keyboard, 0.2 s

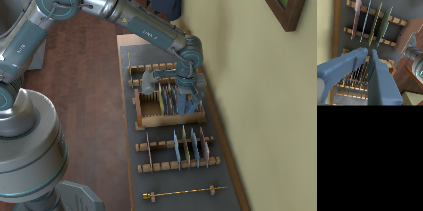R 87 868 791, -2 100 0, -99 -2 -13, 8. Base. Camera 1041, 0 73 69, 100 -1 0

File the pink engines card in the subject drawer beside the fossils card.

> d23 f14 s34
